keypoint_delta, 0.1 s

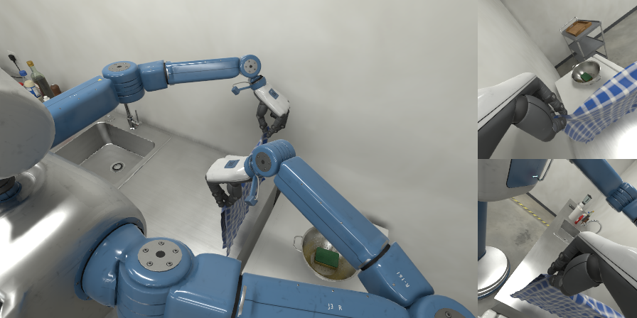R -24 702 493, -2 100 3, -90 -3 44, 0, tips 20 51 177, 34 68 177, 6 67 177, -14 61 79, -31 59 72. L 151 707 837, 0 100 -2, -89 1 45, 0, tips 23 -49 174, 34 -67 177, 5 -62 174, -15 -61 80, -31 -59 72. Camera 1149, 2 72 69, 100 -3 0

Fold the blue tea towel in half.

R541501482500500498500501498t505535486i495486494m501487492r500500500l501500500 L539500481503499502503499502t502476491i494514494m502507496r500500500l501501500
